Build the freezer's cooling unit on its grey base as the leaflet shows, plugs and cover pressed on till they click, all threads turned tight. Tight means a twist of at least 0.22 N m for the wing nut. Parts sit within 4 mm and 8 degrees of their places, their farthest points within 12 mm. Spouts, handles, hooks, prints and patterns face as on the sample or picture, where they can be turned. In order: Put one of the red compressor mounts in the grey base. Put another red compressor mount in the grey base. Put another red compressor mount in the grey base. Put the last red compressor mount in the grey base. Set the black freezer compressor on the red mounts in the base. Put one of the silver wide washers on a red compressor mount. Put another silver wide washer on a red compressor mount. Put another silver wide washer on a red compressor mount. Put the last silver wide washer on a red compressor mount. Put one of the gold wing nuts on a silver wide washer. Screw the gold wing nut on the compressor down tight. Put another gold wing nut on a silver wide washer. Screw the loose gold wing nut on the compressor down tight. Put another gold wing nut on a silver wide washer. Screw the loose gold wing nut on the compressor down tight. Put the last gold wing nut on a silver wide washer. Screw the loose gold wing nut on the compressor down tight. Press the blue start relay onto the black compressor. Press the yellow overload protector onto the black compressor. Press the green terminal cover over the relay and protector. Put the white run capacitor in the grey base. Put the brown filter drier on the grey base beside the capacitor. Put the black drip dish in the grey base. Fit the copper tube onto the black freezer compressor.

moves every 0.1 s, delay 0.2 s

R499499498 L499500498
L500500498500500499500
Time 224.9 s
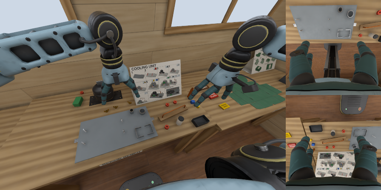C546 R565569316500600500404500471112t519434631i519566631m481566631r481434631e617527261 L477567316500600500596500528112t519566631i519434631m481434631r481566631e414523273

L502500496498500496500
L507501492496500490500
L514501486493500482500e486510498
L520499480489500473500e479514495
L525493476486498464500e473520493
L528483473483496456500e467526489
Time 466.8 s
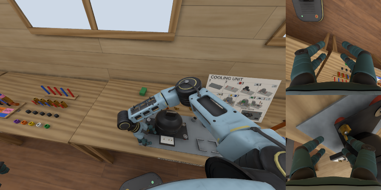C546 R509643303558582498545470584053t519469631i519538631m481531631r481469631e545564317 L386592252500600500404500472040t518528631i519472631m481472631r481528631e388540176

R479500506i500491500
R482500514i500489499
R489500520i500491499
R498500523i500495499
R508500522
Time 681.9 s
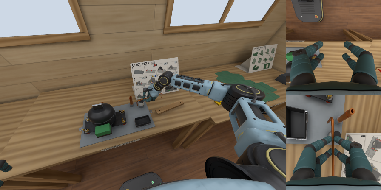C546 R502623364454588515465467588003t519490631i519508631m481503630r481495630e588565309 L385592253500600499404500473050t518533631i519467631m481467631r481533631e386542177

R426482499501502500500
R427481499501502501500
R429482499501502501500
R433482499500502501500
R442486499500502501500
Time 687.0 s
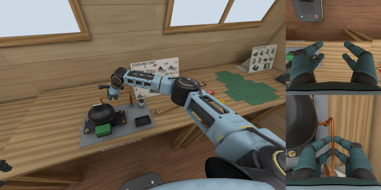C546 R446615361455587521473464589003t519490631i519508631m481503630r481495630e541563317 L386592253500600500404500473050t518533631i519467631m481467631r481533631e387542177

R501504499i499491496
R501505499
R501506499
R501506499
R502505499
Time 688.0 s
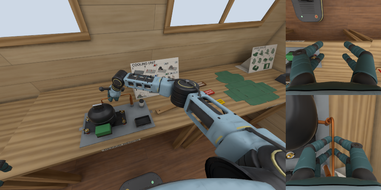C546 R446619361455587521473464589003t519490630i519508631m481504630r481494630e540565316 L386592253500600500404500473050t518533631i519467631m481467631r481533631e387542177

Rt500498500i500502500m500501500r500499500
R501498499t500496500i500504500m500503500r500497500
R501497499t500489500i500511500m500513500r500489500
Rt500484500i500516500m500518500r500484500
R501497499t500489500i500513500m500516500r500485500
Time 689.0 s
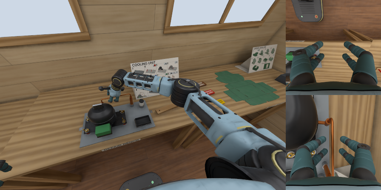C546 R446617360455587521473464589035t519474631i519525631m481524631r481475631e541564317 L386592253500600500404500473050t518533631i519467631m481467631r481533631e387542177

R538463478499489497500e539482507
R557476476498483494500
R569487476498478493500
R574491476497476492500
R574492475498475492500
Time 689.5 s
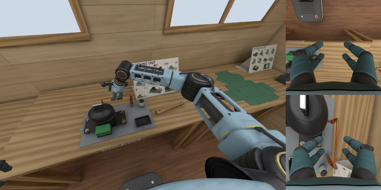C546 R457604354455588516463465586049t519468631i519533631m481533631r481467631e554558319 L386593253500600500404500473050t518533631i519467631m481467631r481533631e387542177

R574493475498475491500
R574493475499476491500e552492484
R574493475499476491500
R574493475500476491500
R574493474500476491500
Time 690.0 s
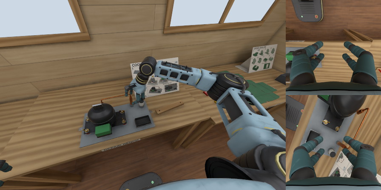C546 R490601342464593500430473566049t519468631i519533631m481533631r481467631e583556313 L385593253500600500404500473050t518533631i519467631m481467631r481533631e387542177

R574493474501476491500
R574493474501476491500
R574493475502476491500
R573493475502477492500
R573494474503477492500
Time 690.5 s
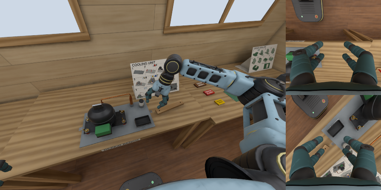C546 R518598333476597493411480540049t519468631i519533631m481533631r481467631e600554303 L385592254500600500404500473050t518533631i519467631m481467631r481533631e386542177

R573494474504477492500
R574494474504477492500
R573493474504477492500
R571493474504478493500
R568493475505479494500e517497433
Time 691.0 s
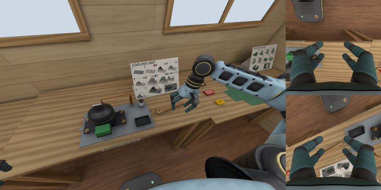C546 R549595323489599493401489507049t519468631i519533631m481533631r481467631e616551281 L385592254500600499404500473050t518533631i519467631m481467631r481533631e386542177

R559494478504482495500
R549495482504485496500
R535497487502489497500
R523498492502493498500
R512499495501496498500
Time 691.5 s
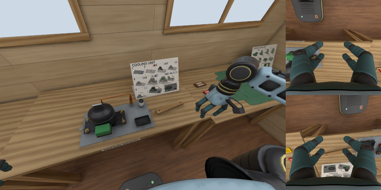C546 R576593314498600499402497478049t519468631i519533631m481533631r481467631e623550255 L385592254500600500404500473050t518533631i519467631m481467631r481533631e386542178

hold
hold
hold
hold
hold
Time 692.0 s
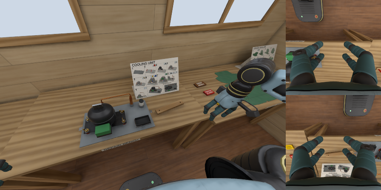C546 R582592312500600500404500472049t519468631i519533631m481533631r481467631e623550248 L385592254500600500404500473050t518533631i519467631m481467631r481533631e386542178

hold
hold
hold
hold
R500500500
R499500500
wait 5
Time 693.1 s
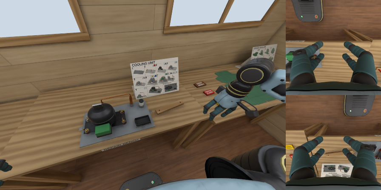C546 R582592312500600500404500472049t519468631i519533631m481533631r481467631e623549248 L385592254500600500404500473050t518533631i519467631m481467631r481533631e386542178

hold
hold
hold
hold
hold
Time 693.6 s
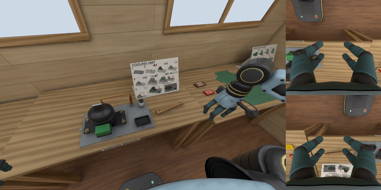C546 R582592312500600500404500472049t519468631i519533631m481533631r481467631e623549248 L385592254500600500404500473050t518533631i519467631m481467631r481533631e386542178

done
